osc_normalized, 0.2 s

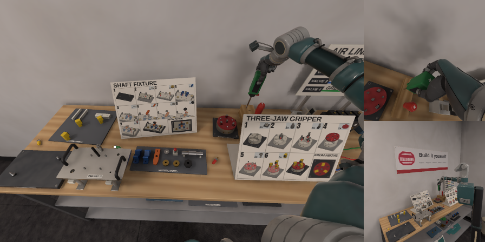R 578 -577 293, 1 0 -100, 83 -56 1, 36, tips 16 20 124, 23 70 125, 6 70 125, -10 43 56, -22 42 51. Base. Head -20 47. Camera 129 -35 663, 64 -23 -73, -34 -94 0

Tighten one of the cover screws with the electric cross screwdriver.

[-0.030, 0.151, -0.003, 0.002, 0.010, -0.212, 0.56, 0.000, 0.000, 0.000, 0.000, 0.000, 0.000, 0.000, 0.000, 0.000, 0.000, 0.000, 0.000, 0.000, 0.000, 0.000, 0.000, 0.000, 0.000, 0.000, 0.000]
